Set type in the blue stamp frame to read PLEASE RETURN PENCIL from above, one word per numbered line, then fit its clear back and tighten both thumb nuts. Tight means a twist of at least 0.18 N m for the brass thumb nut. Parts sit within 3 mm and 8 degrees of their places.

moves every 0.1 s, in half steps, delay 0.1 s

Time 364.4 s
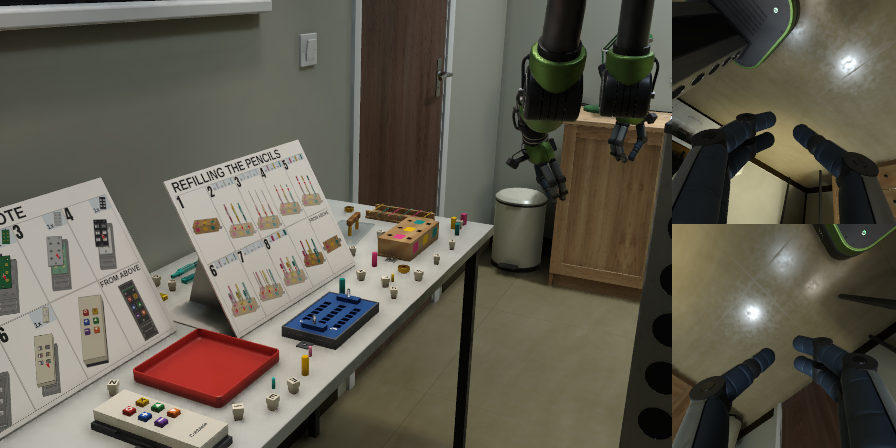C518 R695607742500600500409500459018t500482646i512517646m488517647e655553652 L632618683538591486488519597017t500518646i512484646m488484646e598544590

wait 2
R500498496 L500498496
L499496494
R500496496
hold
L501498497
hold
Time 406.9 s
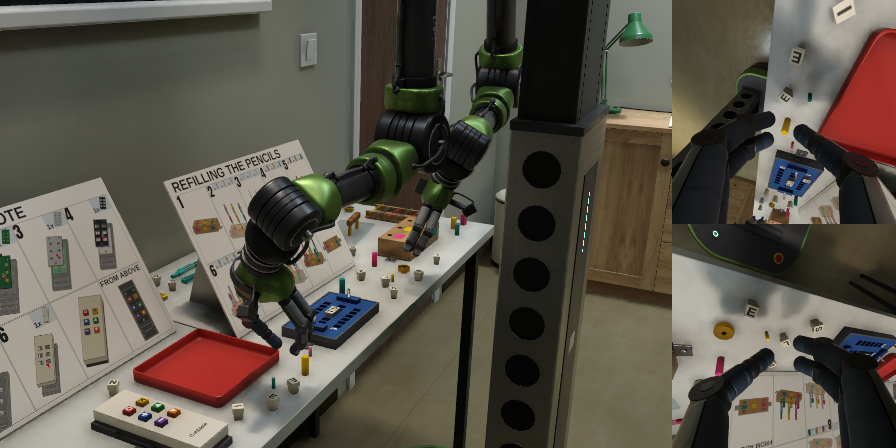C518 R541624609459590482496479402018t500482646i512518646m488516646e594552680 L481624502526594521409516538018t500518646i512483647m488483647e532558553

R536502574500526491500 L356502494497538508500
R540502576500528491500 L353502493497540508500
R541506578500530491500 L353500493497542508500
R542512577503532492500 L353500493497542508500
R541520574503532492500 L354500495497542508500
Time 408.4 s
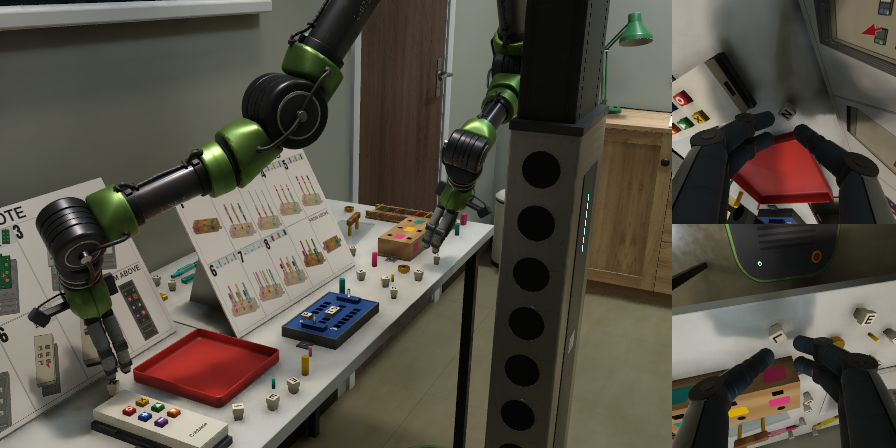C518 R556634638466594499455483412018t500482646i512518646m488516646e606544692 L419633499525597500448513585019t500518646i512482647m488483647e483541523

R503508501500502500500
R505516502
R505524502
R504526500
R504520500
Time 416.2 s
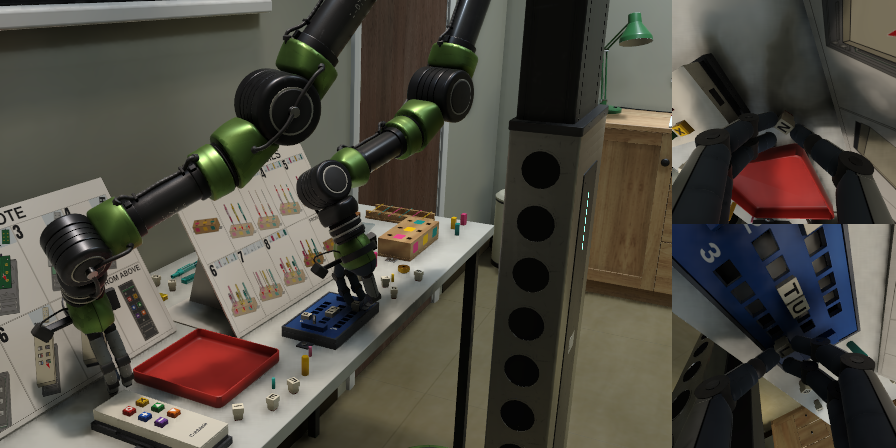C518 R512635566510593535439478576006t500487645i512515647m488505645e552549618 L419639499524597500446513583011t500514646i512485647m488487647e480539522

Rt500496500i500504500m500504500 Li500501499m500505500
Rm500504500 Lt500500499m500505500
Ri500502500m500508501 Lm500505500
Rt500499500i500498500m500508501 Lt500497499i500502499m500501500
Rt500499500i500498500 Lt500494498i500505499m500502499
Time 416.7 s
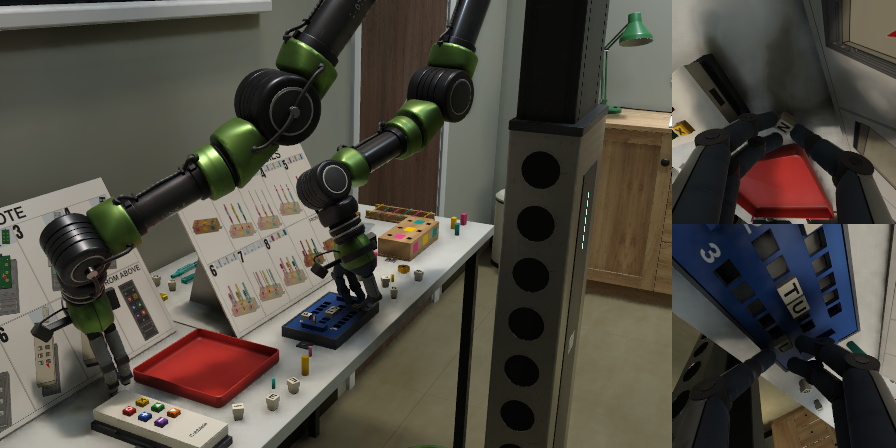C518 R512635566510593535439478576015t500483645i512519647m488511646e552549618 L419638499524597500446513583008t500515646i512485647m488493647e480539522

Lt500493498
R503496503m500502500 Lt500495498i500505498
R503486503 Lt500496499i500506498m500501499
R502470510500498500500 Li500507497
R501446541499486498500 Li500507498
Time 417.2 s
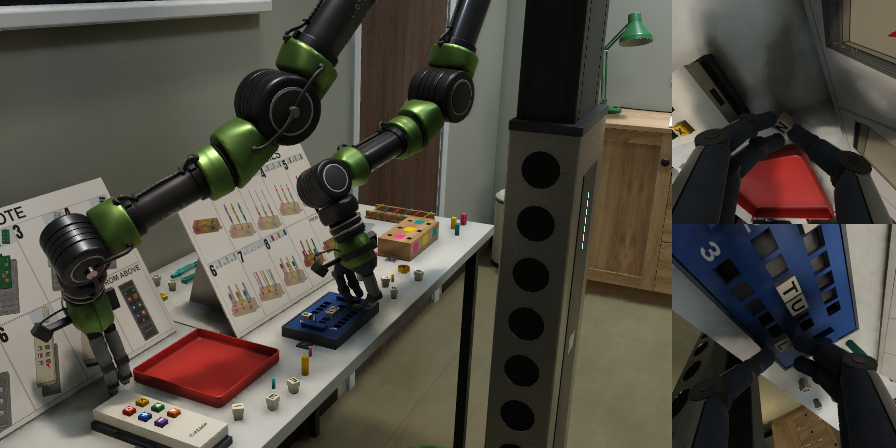C518 R512634566510593535439478576017t500482645i512517647m488516646e553549618 L419638499524597500446513583005t500512645i512485647m488494646e480539522

R502430581497476497500 L503494501
R504436622495472498500 L503484501
R505454650495472503500 L509468505501504502500
R508472660496474506500 L524440518504524505500
R507480662496476511500 L546420532507546506500
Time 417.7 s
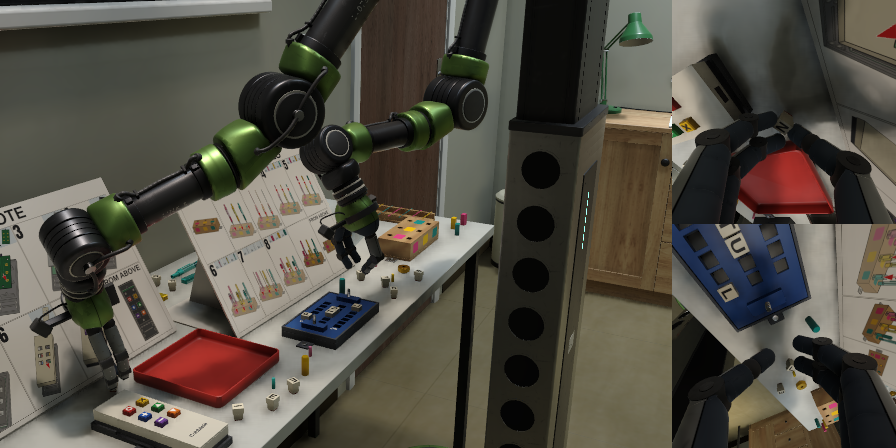C518 R512623585505594532427481566017t500482645i512517647m488517646e562555631 L419636499524597500447513584005t500512646i512485647m488495645e482540523

R508484664497476517500 L578426554506564508500
R508484666497478521500 L606448577504574509500
R508484666500478524500 L626472591499578512500
R507484667505478524500 L632484600495578513500
R505486667508476523500 L635490601491574513500
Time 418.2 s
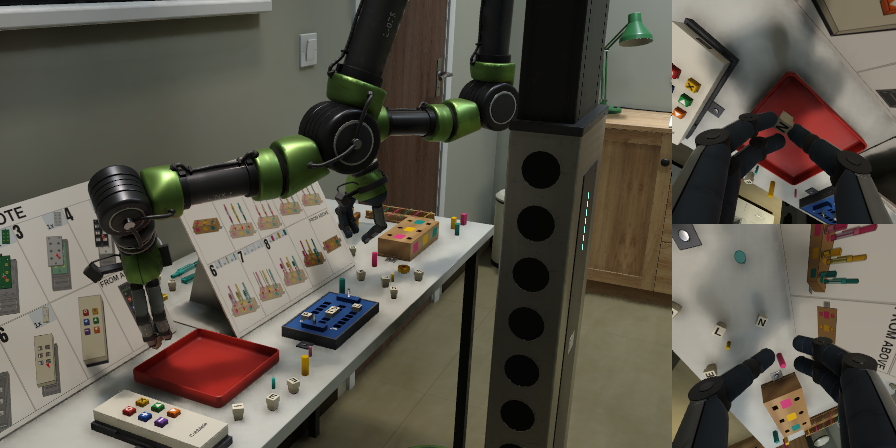C518 R513620619487595529421473555017t500482645i512517647m488517646e582558649 L437624512515599493490509599005t500512646i512485647m488495645e503553536

R502486667514474520500 L635494601485572511500
R490486663517474517500 L633496602481570507500
R477488660520474510500 L631498602478568501500
R463494658521472503500 L628498604474564492500
R454500658521472497500 L621502605473556484500
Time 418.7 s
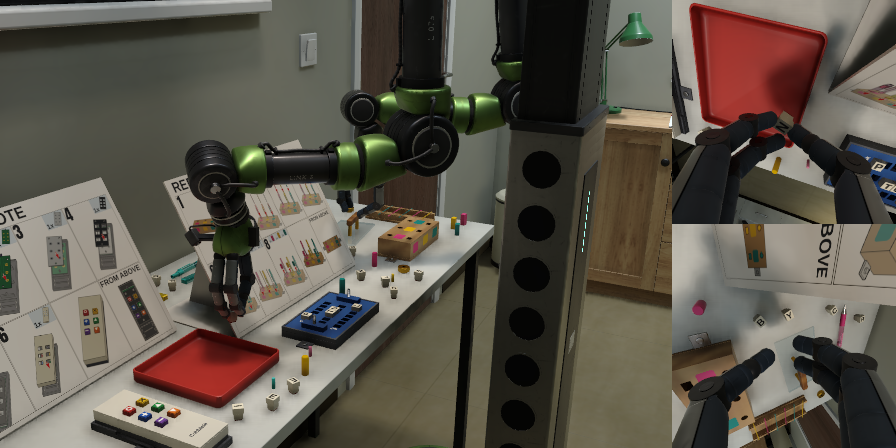C518 R511617653471590532416459537017t500482645i512517647m488517646e598557650 L463623532501597476538521590005t500512646i512485647m488495645e536558552

R447506657519472489500 L604504597473544479500
R444510656517474483500 L586506586476534480500
R444514656512476479500 L561508571480526485500
R443516658508476474500 L546508560486526489500
R444516660505478473500 L552506555496536491500
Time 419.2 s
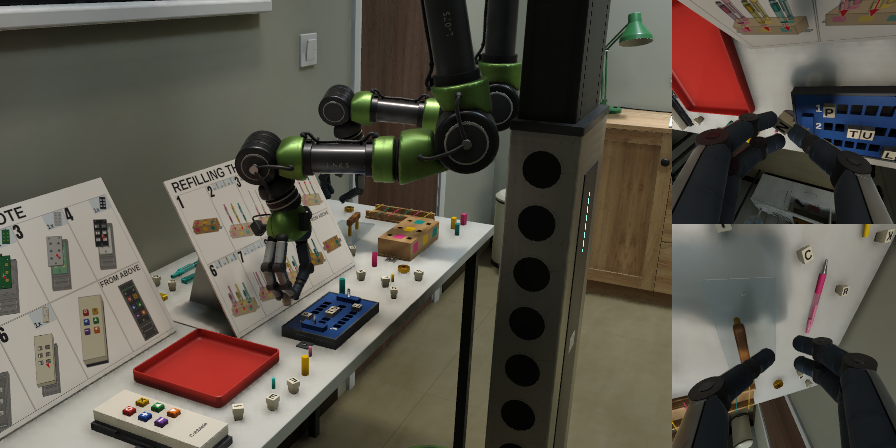C518 R500619685472589536408465516017t500482645i512517647m488517646e585558647 L483624550502591458565530569005t500512646i512485647m488495645e553555547

R446514659501478473500 L566502553506548493500
R448514659501478478500 L579500552513564494500
R448514659500478480500 L581502551520574495500
R448514659500476485500 L577508552525582493500
R447518657499474489500 L570518551527580492500
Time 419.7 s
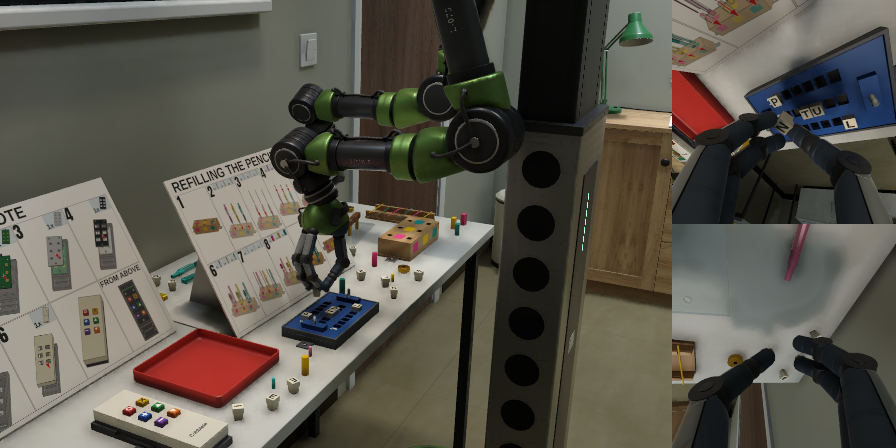C518 R489623717482593532402481501017t500482645i512517647m488517646e560556658 L496625561490593464589525539005t500512646i512485647m488495645e559553535

R450530644500472496500 L552526542523564492500
R460542627500470500500 L537532527515544495500
R474546587498474501500 L519530513507524497500
R488542550498480501500 L511524504504512498500
R496528520498488501500
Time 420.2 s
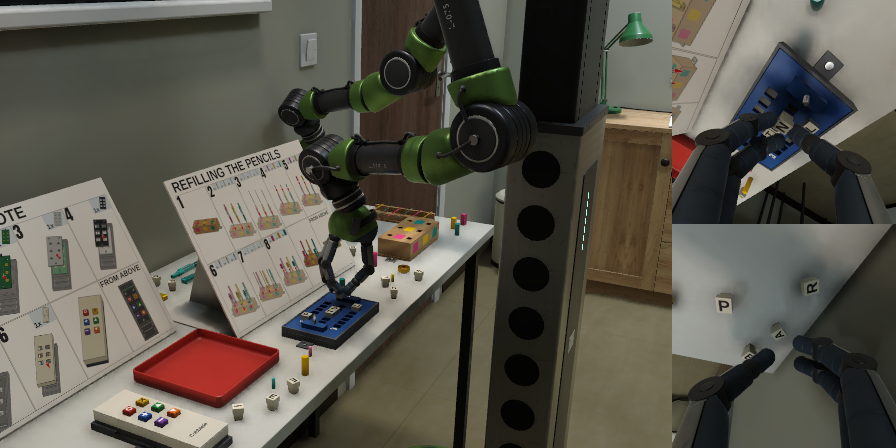C518 R480630743479594527403484482017t500482645i512517647m488517646e541545677 L504630569483597480598518506005t500512646i512485647m488495645e560550525

L504506498
hold
hold
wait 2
R502498499
L501500497
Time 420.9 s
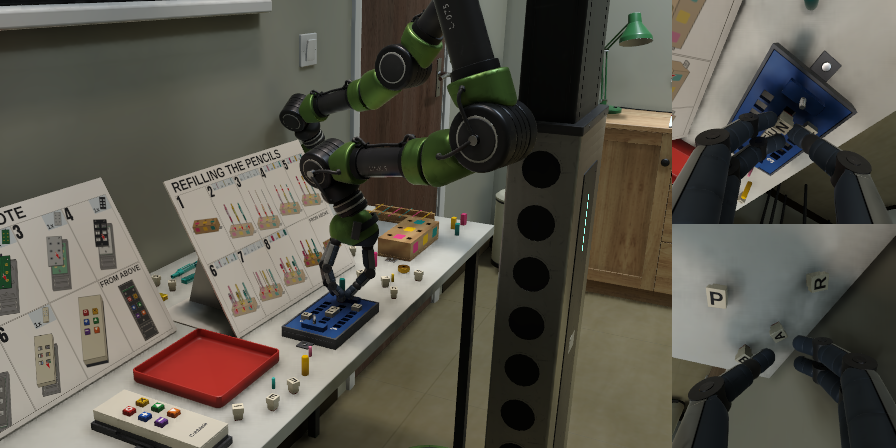C518 R480633745478594526404483479017t500482645i512517647m488517646e539542680 L505632569484597481598518505005t500512646i512485647m488495645e560550525

hold
L501502497
hold
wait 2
R502500499
R502502499501502502500 L502502499
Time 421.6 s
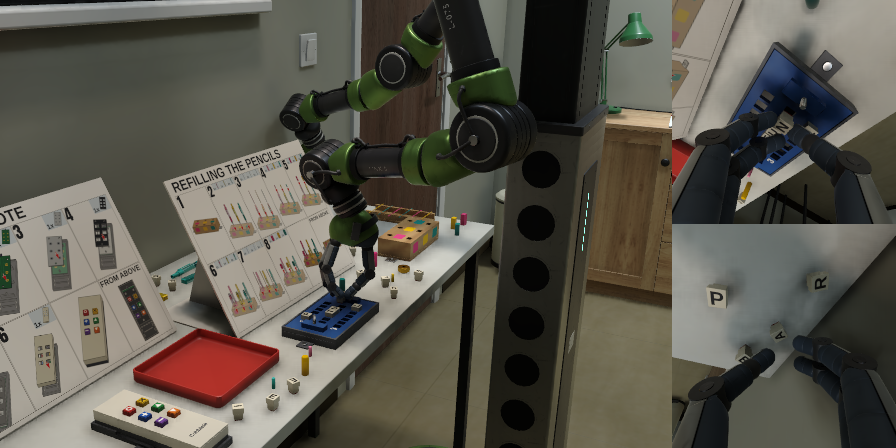C518 R480633745478594526404483479017t500482645i512517647m488517646e539542680 L505632569484597481598518505005t500512646i512485647m488495645e560550525

R501506497501504502500 L502504499
R503510497 L504508498
R503512497501504502500 L504508498
R503514497 L504510498
R501514497 L502510499
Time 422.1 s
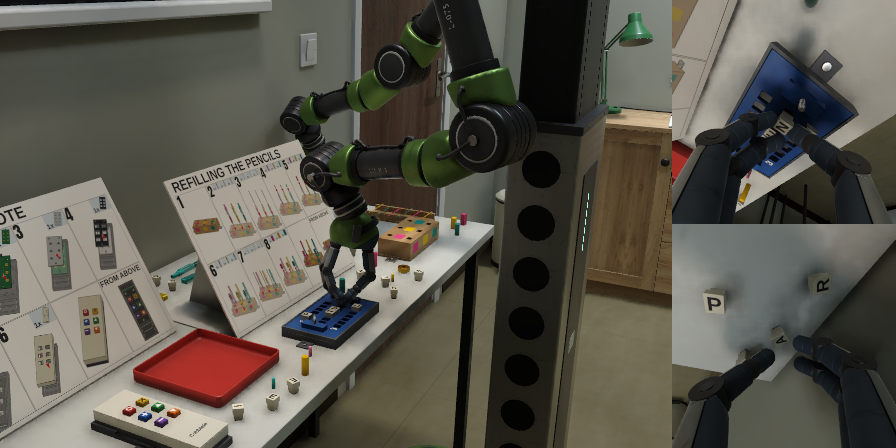C518 R480635745478594527403482481017t500482645i512517647m488517646e538542680 L505633568484597481598518505005t500512646i512485647m488495645e560550525

R501514497 L502510499
R502512499 L500508500
R502512499 L502508499
R502508499 L502506499
hold
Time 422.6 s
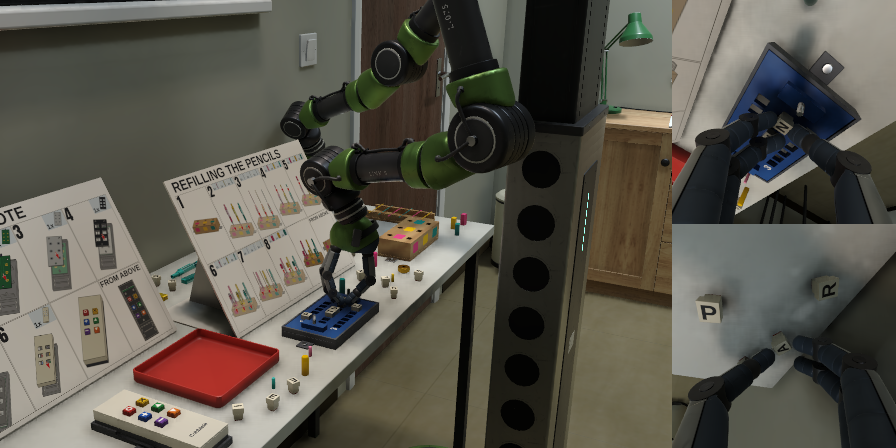C518 R480638745477594527403482481017t500482645i512517647m488517646e536540681 L505635569484597481598518505005t500512646i512485647m488495645e559550525

hold
hold
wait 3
R499498498
hold
hold
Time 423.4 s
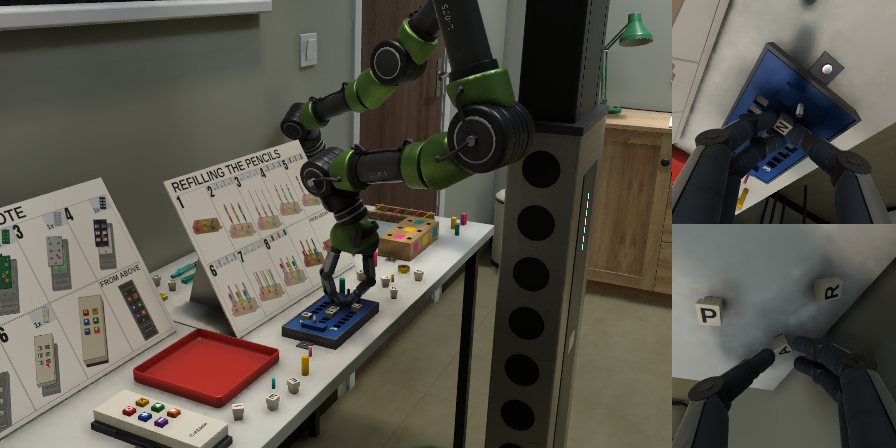C518 R480639744478594527403482481017t500482645i512517647m488517646e536540682 L505636569484597481598518505005t500512646i512485647m488495645e559550525

hold
Rt500502500i500498500m500498500 Lt500498499
Rt500504500i500495500m500496500 Lt500499500i500503499
Rm500496500 Lt500501500i500499500
Rt500504500i500495500m500496500 Lt500502500i500498500m500498500
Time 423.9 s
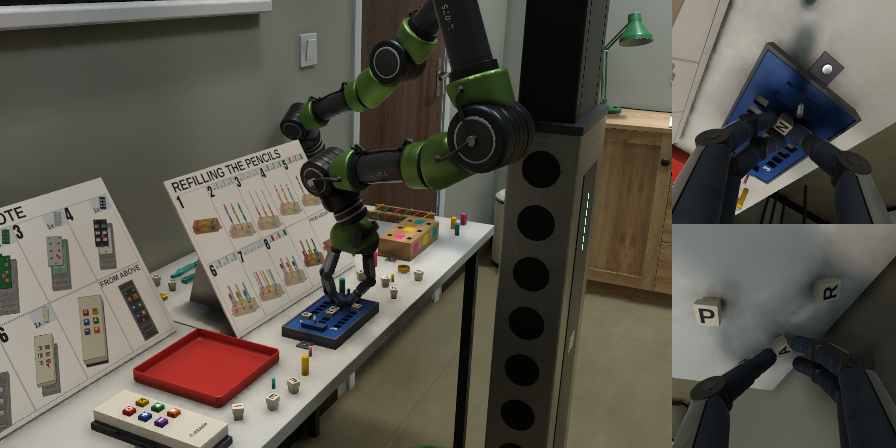C518 R480639744478594527403482481013t500485645i512515647m488515646e535539682 L505636569484597481598518505005t500512646i512485647m488495645e559550525

Rt500499500i500499500m500496500 Lt500503500i500497500m500496500
Rm500496500 Lt500505500i500496500m500495500
Ri500500499m500496500 Lt500506500i500496499m500491501
Rm500495500 Lt500507500i500498499m500492501
Rm500495500 Lt500507501i500502499
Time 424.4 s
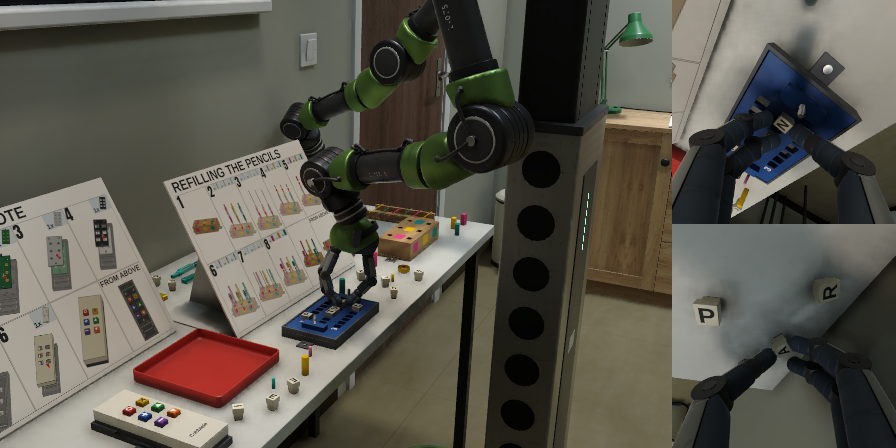C518 R480639744478594527403482481011t500484645i512514647m488509646e535539682 L505636569484597481598518505013t500514644i512480647m488488645e559550525

Rm500495500 Lm500496501
Rt500503499i500497499m500499499 Lt500507502i500503500
Rt500505499i500496499m500499499 Lt500507502
Lt500508502
Ri500496499 L503496497
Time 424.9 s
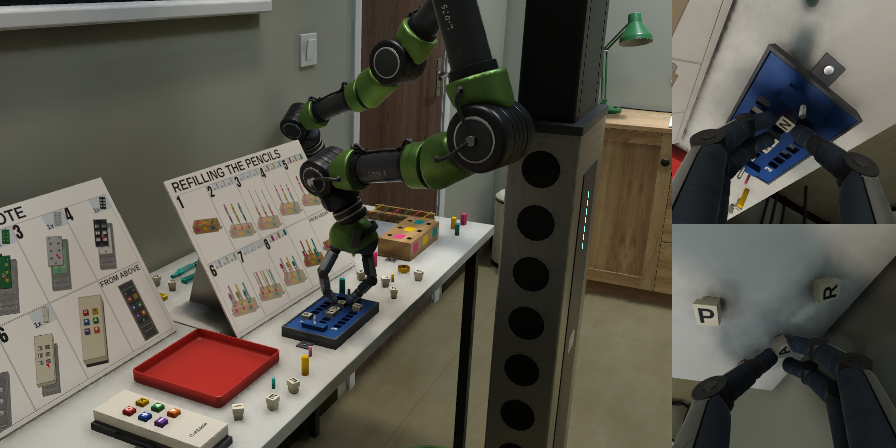C518 R480639744478594527403482481006t500486645i512514646m488505646e536540682 L505635569483597481598518505016t500516644i512483647m488483647e559550525

Ri500495499 L505488496t500508503
L502478495498496501500t500508503
Rm500499500 L498470492496488500500
R504488498 L491458485494474501500
R503476497 L480452481492462502500t500499500
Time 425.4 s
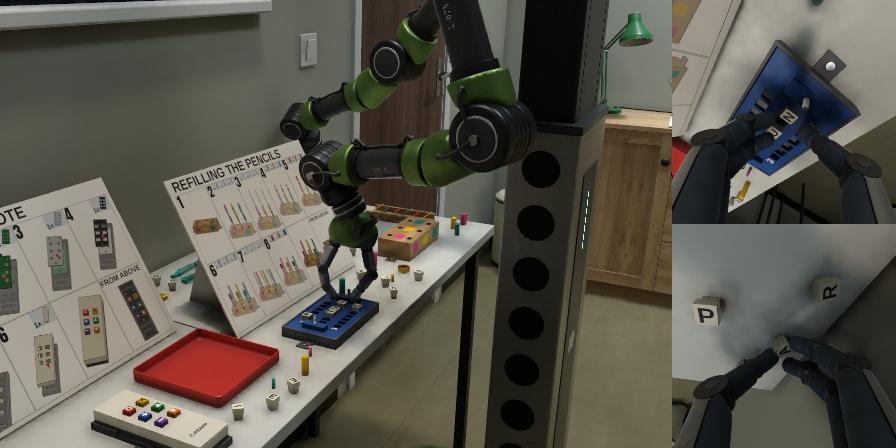C518 R480638744478594527403482481006t500486645i512514647m488505646e536540682 L504632568484597480598518508023t500523647i512483647m488483647e560550525

R505450487498492496500 L471456476488454503500t500495499
R510424469498480492500 L467468471486452502500
R520418433498468490500 L463482468484450503500t500496499
R534430396497460488500 L463488467484450503500t500498499
R542450366496454486500 L461494468485450505500
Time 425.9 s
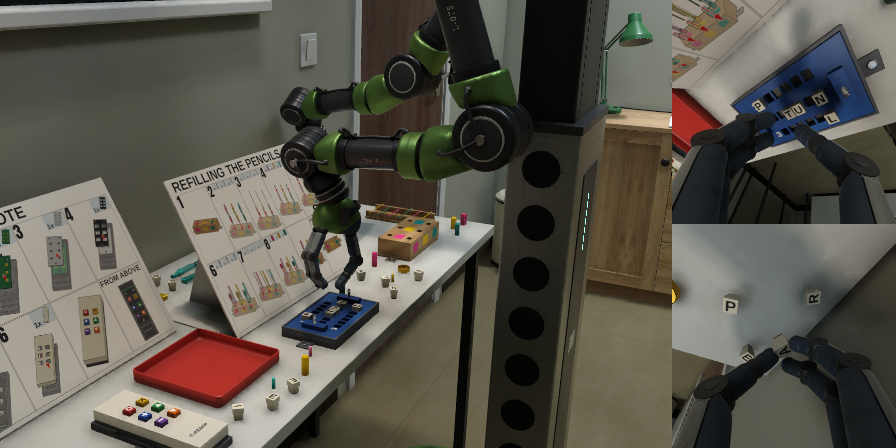C518 R481627738478595523406486471005t500486645i512514647m488504646e544547674 L498625563491594467590522538019t500519646i512483647m488483647e561551532

R546464353496452486500 L457498469485450505500
R547474348497452488500 L456500472486452504500
R547478348495452489500 L456500472490456502500
R547478348493452490500 L461498472492462502500
R547478348493452490500 L465496472495466503500
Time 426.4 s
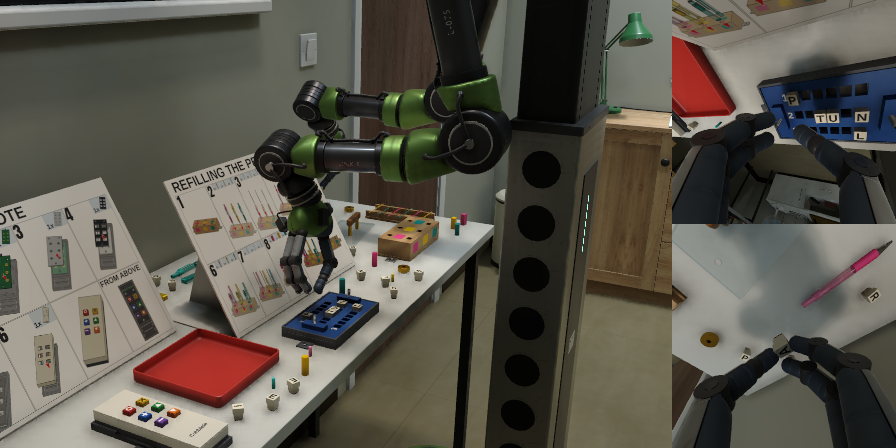C518 R490620708480597514419492441005t500486645i512514647m488504646e563556656 L489624556502590457572528564018t500518646i512483647m488483647e556554541

R547478348494450492500t500503499i500494498 L471496471500474504500
R547478348495450494500 L477494469504480505500
R547478348493450494500 L475494465508484507500
R548480348491450495500 L470492459510486511500
R547480348491450495500 L458492451513484514500
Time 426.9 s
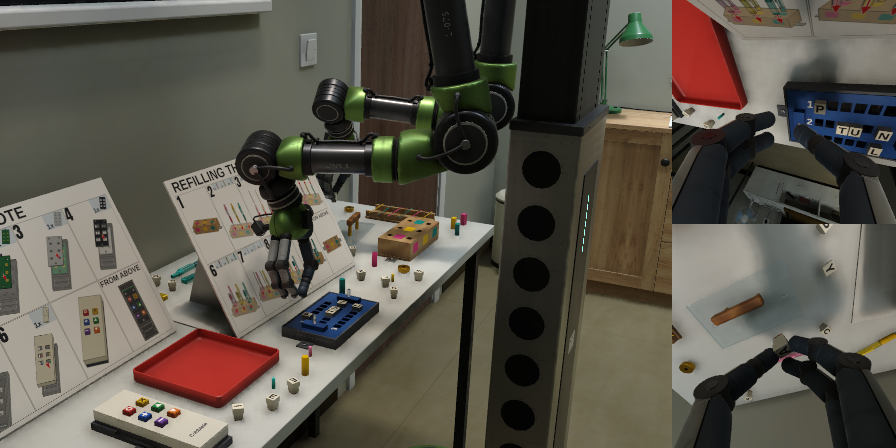C518 R499615677483598504444493418005t500486645i512513647m488504646e582558648 L483624550507591460559529576018t500518646i512483647m488483647e553555546

R545480349492450497500 L449490442516480515500
R542480348490450498500 L439492436517472514500
R539484345491450500500 L434494434516466510500
R532488344491450500500 L428494434513460509500
R524492343490450502500 L426496435511458506500
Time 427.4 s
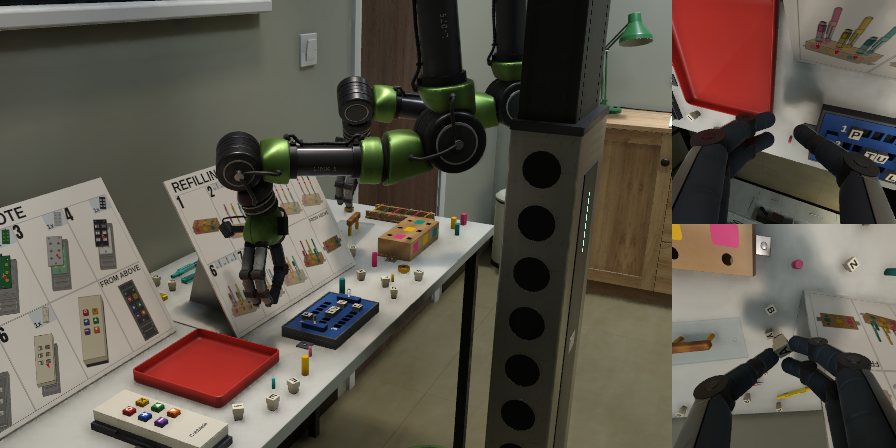C518 R507611645485599493476490404005t500486645i512513647m488504646e595557651 L471622538505596472541524588018t500518646i512483647m488483647e547557553

R511502343490450502500 L422496437509456500500
R496510343488452503500 L420498438509456496500
R481522346488452503500 L421498439509456491500
R469530347489452505500 L421500439508454488500
R463536348489450505500 L419500440507456486500
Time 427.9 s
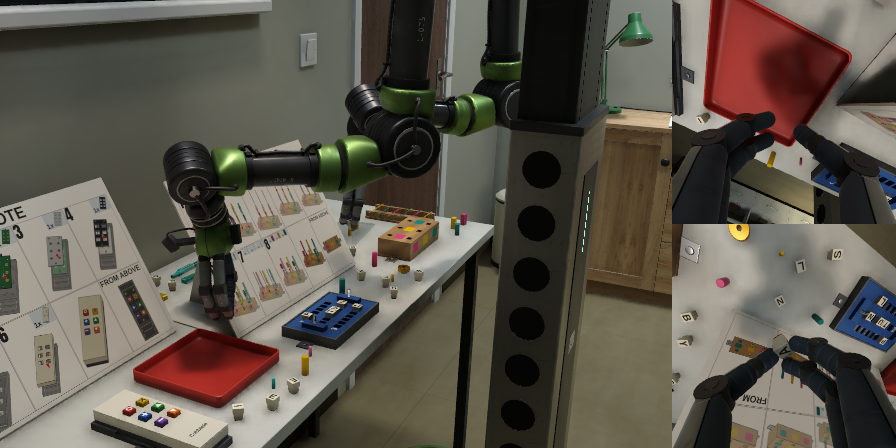C518 R507613613487598483510484402005t500486645i512513647m488504646e589558653 L455622526515597482512516598018t500518646i512483647m488483647e528558549

R459538349490450507500 L420500442504456485500
R457538350488452508500 L424498445502458486500
R458540352489452510500 L427498448500458487500
R459544360488454512500 L437498454498464490500
R465550373490458511500 L447498461497470493500
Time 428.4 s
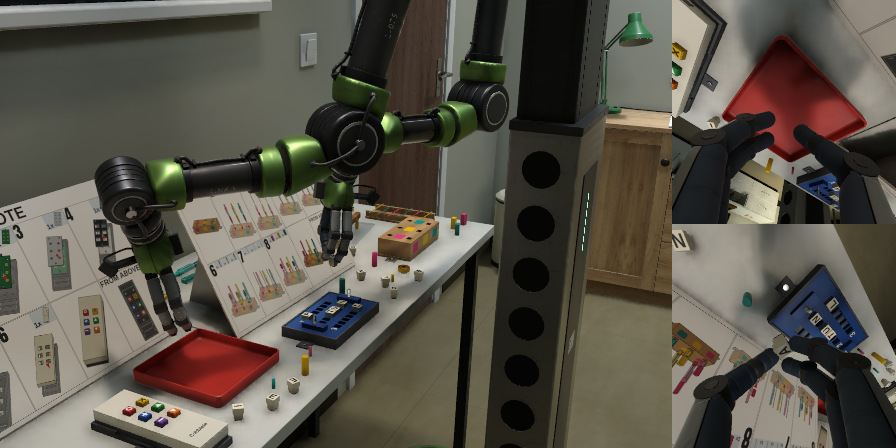C518 R498621582490596473543479412005t500486645i512513647m488504646e575558643 L439623514530595491483514597018t500518646i512483647m488483647e505554539

R473550404491466509500 L461498472496478495500
R485544439493478508500 L470498479497482497500
R495534469495488504500 L483496486
R499526487
R500516496498498501500
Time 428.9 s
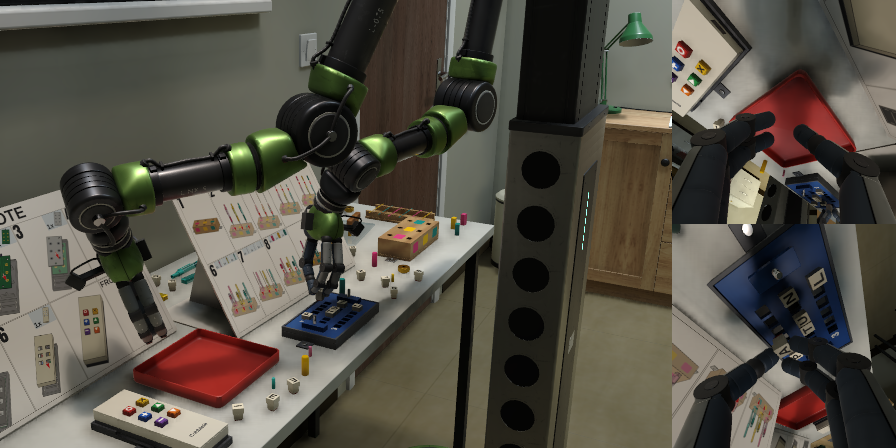C518 R493630566491594467560478423005t500486645i512513647m488504646e567556633 L431623509534594494470517594018t500518646i512483647m488483647e494550533

hold
hold
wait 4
R503498503 L503498503
hold
L503498503
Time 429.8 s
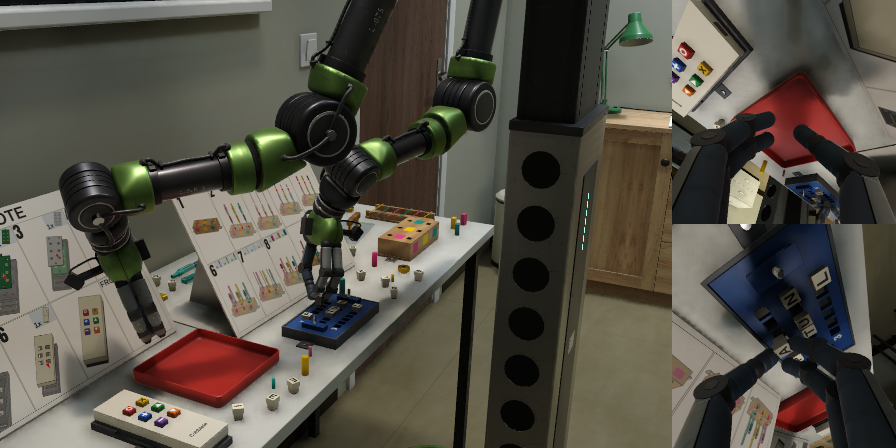C518 R493632566491594466560478423005t500486645i512513647m488504646e567556633 L431622509534594494469517594018t500518646i512483647m488483647e494550533

hold
R503500501
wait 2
R503500501
R503504501499500503500
R504508500500500504500
R504510500500500504500
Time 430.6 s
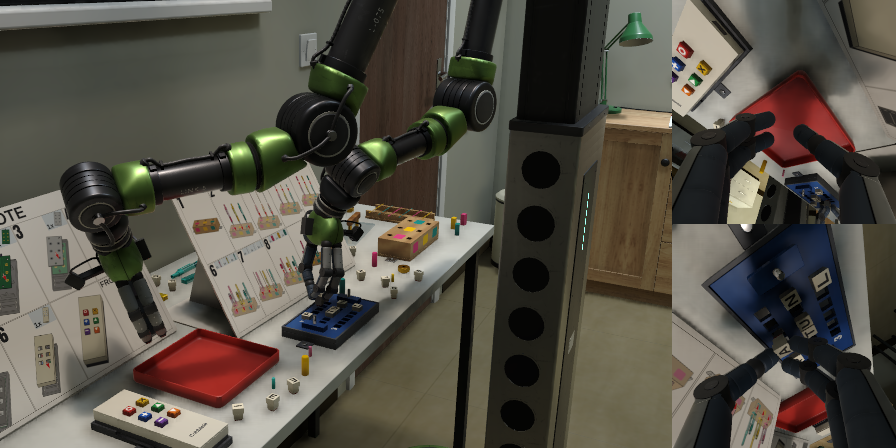C518 R493632566491594466560478423005t500486645i512513647m488504646e567556633 L431622509534594494469517594018t500518646i512483647m488483647e494550533

R504510500500500504500
R502510499
R503510501
R502512499
hold
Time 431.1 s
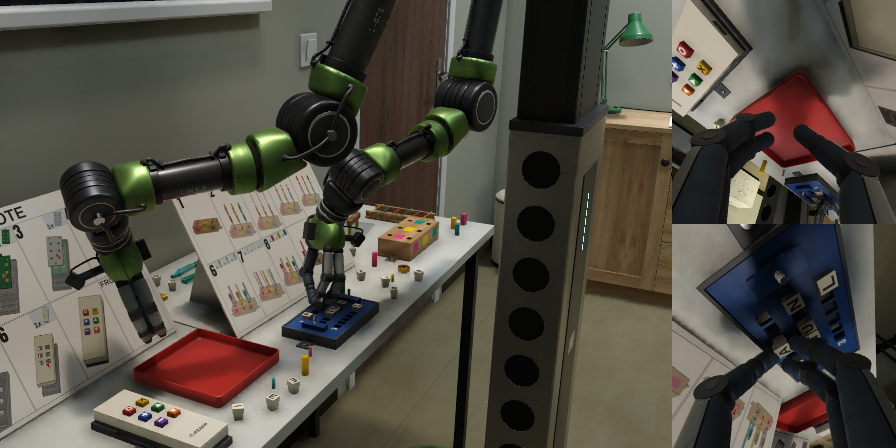C518 R493634566489593466561479423005t500486645i512513647m488504646e567556633 L431622509534594494469517594018t500518646i512483647m488483647e494550533

hold
hold
R503500501
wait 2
Rt500502500i500496499
Rt500501500i500499500
Rt500499500i500501500m500501500
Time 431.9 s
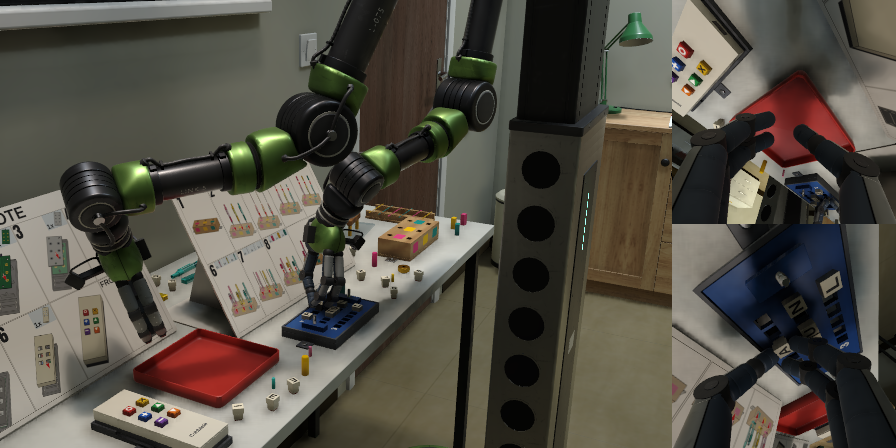C518 R493636566489593466561479424005t500486645i512513647m488504646e567556633 L431622509534594494469517594018t500518646i512483647m488483647e494550533

Rt500497500i500502500m500503500
Rt500496500i500504500m500504500
Rt500495500i500504500m500505500
Ri500504500
Rt500496500i500505500
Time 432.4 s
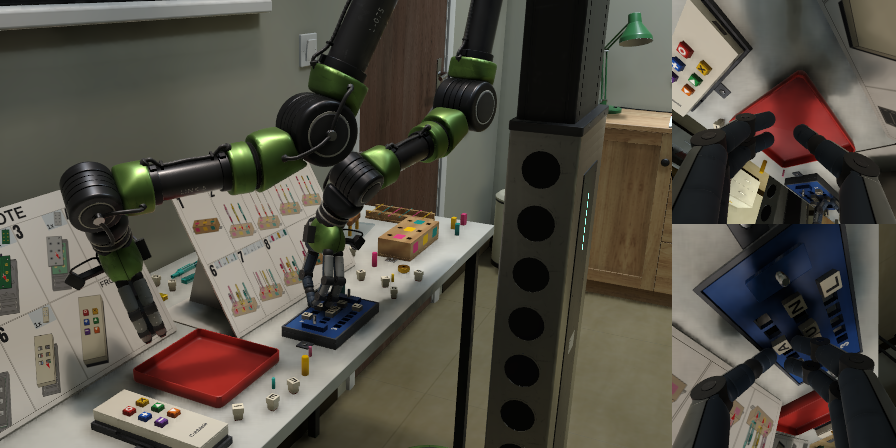C518 R493636566489593466561479423011t500484645i512516647m488507646e567556633 L431622509534594494469517594018t500518646i512483647m488483647e494550533

Rt500496500
Ri500505500
R503496501i500505501
R503486501i500506501
R508470507500494500500t500498501
R523444527500480500500t500501501i500504501m500502500
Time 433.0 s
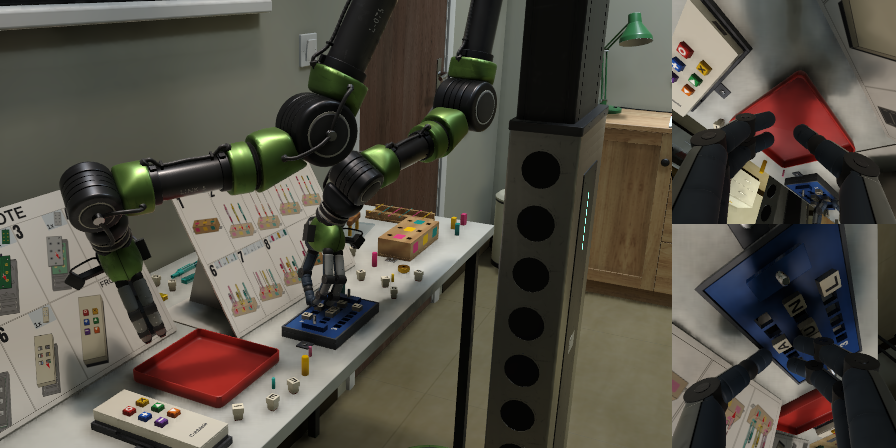C518 R493635566489593466561479424018t500479645i512520646m488510646e567556633 L431623509534594494469517594018t500518646i512483647m488483647e494550533

R544434552498466501500t500503500i500498500m500507500
R567448579496454502500t500503500i500496500m500507501
R586472599495450503500
R593490611493446503500i500497500
R597496614493446503500
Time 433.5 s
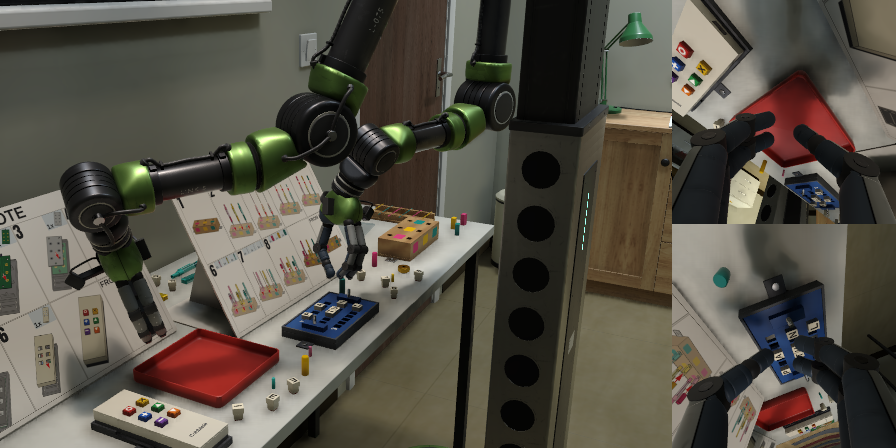C518 R504625579498593462579479443018t500482645i512518647m488516646e580558647 L431622509534594494469517594018t500518646i512483647m488483647e494550533

R596500612491448504500
R590506604491450504500
R577526590489454505500
R559542570491460504500
R537548542493472503500
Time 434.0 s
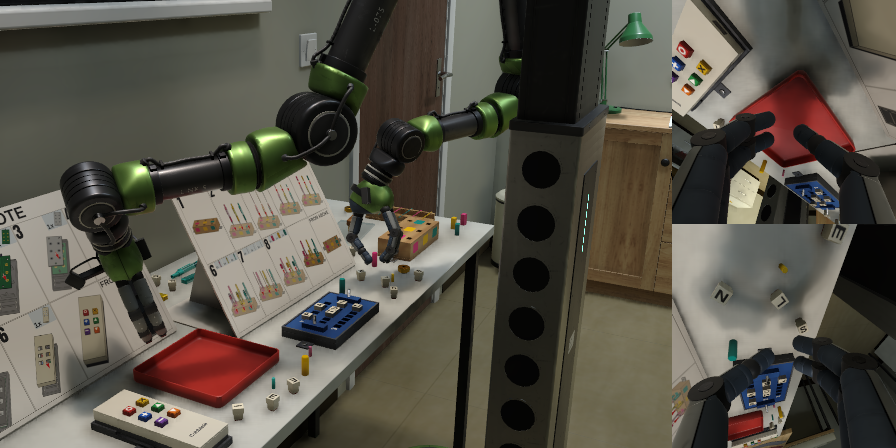C518 R523627600510590458595478476018t500482645i512517647m488516646e604554663 L431622509534594494469517594018t500518646i512483647m488483647e494550533

R519542522
R508526507498494501500
hold
hold
hold
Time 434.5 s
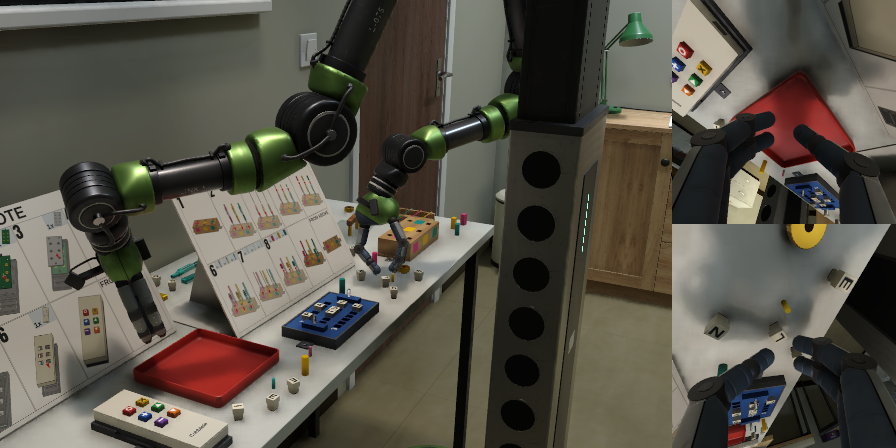C518 R526634604514589457597478486018t500482645i512517647m488516646e609553662 L431623509534594494469517594018t500518646i512483647m488483647e494549533

R503508501
R503516501
R503524501
R503526501
R503520501498498501500
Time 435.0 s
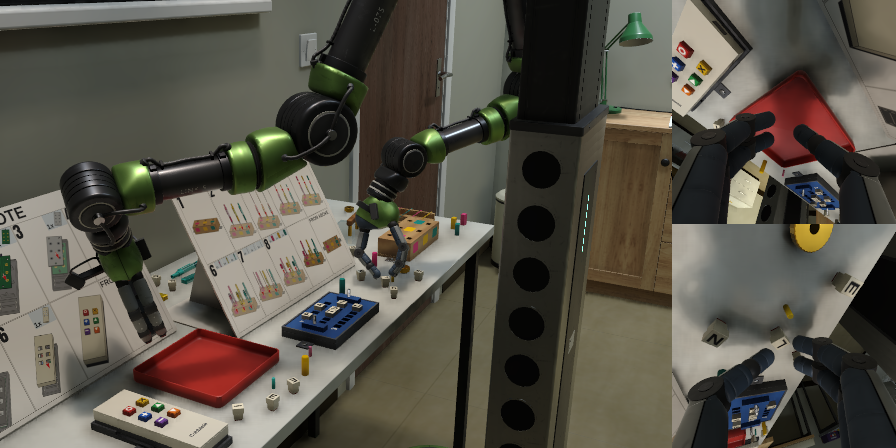C518 R526637604514589457597478486018t500482645i512517647m488516646e609553662 L431622509534594494469517594018t500518646i512483647m488483647e494550533

hold
hold
hold
hold
Rt500504500i500495500m500495500
hold
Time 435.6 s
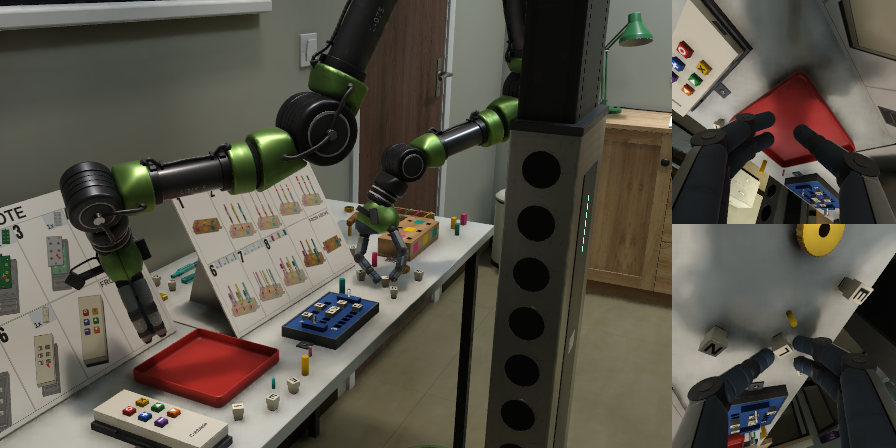C518 R526638604514589456597478487018t500482645i512517647m488516647e608554661 L431622509534594494469517594018t500518646i512483647m488483647e494550533

Rt500504500i500495500m500495500
Rt500505500i500495500m500495500
Rt500499500i500499500m500495500
Rt500499500m500495500
Ri500500499m500495500
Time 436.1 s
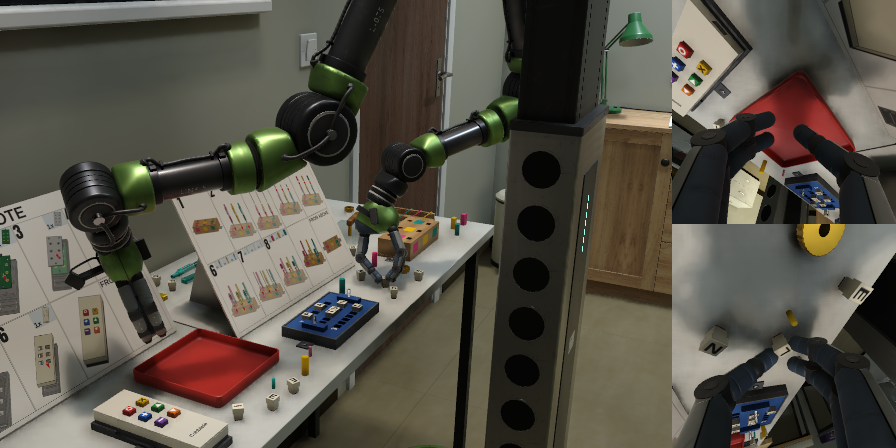C518 R526638604514589456597478487009t500485646i512514648m488509647e608554661 L431622509534594494469517594018t500518646i512483647m488483647e494549533

Rt500504499i500496499m500499499
Rt500507498i500495498m500498498
hold
Rt500505498i500494498
Rt500503499
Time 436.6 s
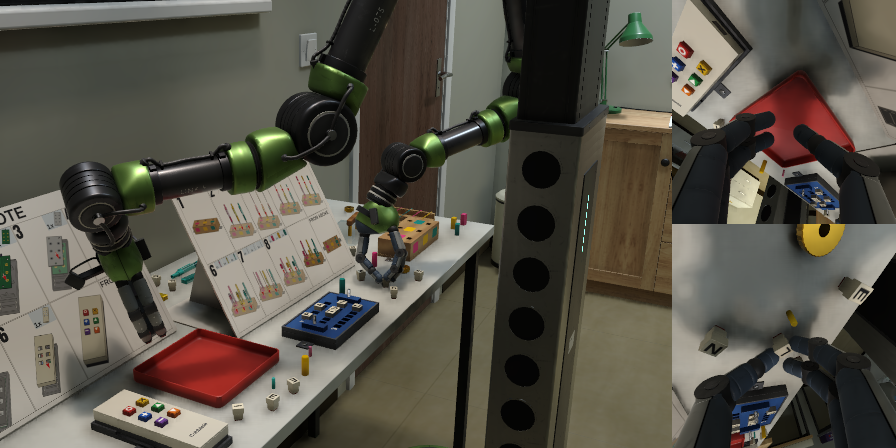C518 R526638604514589456597478487006t500487645i512514647m488505645e608554661 L431622509534594494469517594018t500518646i512483647m488483647e494550533

hold
hold
R503492501
R503482501
R497458493502508499500
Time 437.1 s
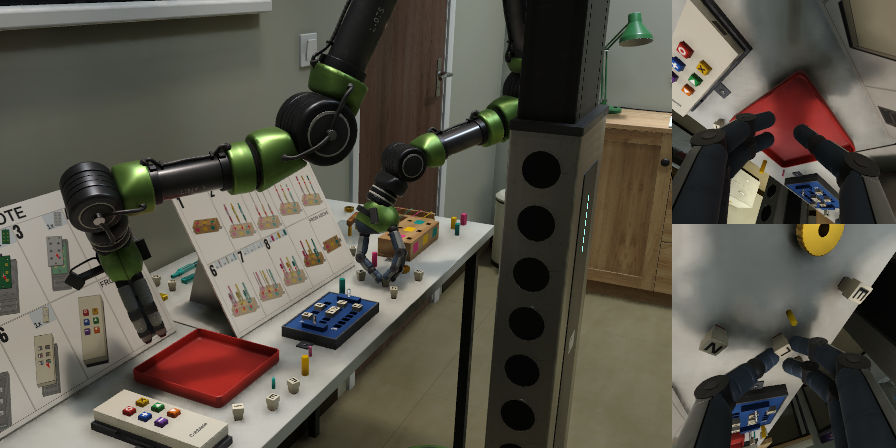C518 R526638604514589456597478487006t500487645i512514647m488505645e608554661 L431622509534594494469517594018t500518646i512483647m488483647e494550533

R485426478504522498500
R464418451504536498500
R439438420504544498500
R419468396503548497500
R406488383503552497500
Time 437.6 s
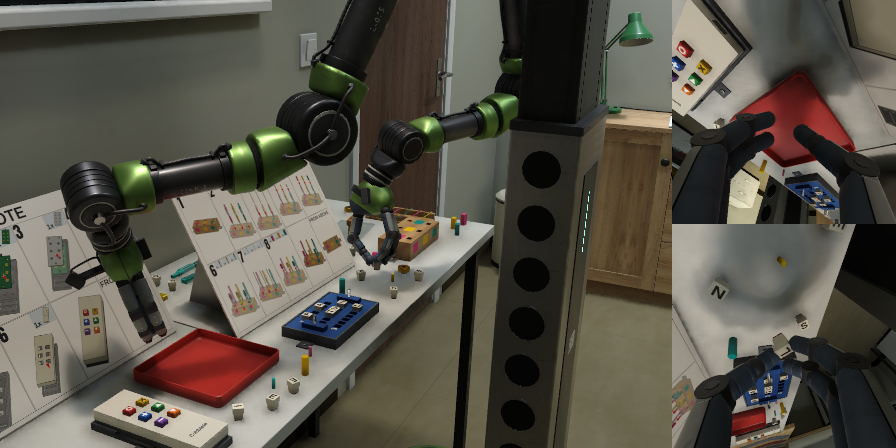C518 R519626595506590456592478468005t500487645i512514647m488505645e604554663 L431622509534594494469517594018t500518646i512483647m488483647e494549533

R403496377501552497500
R403498375499552498500
R406500378497552497500
R408506382495550498500
R425514405495542498500
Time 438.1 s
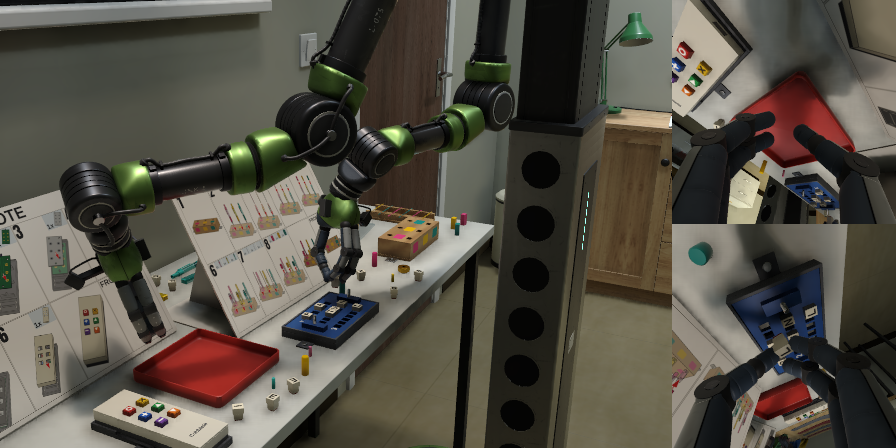C518 R498626570492590456573475437005t500487645i512514647m488505645e579558646 L431623509534594494469517594018t500518646i512483647m488483647e494550533

R451526437497530499500
R478530471
R493528490
R500518500
R503508501
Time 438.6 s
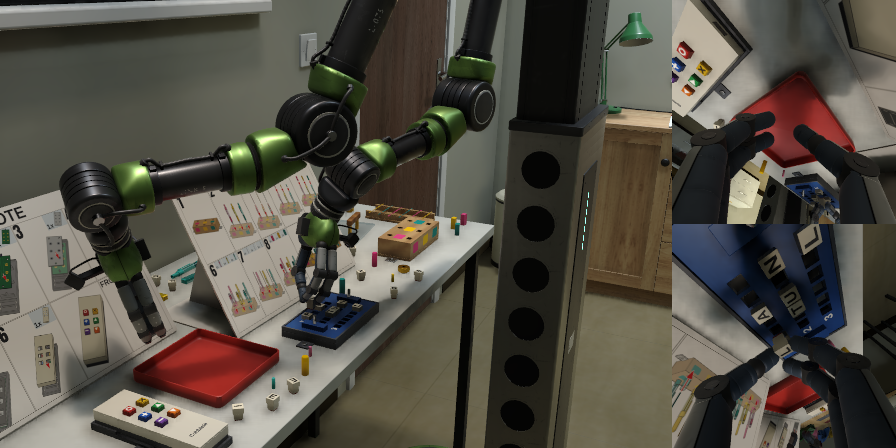C518 R489631560486589457562474426005t500487645i512514647m488505645e566556632 L431623509534594494469517594018t500518646i512483647m488483647e494550533

hold
hold
hold
R502502499498500501500
R502506499496500502500
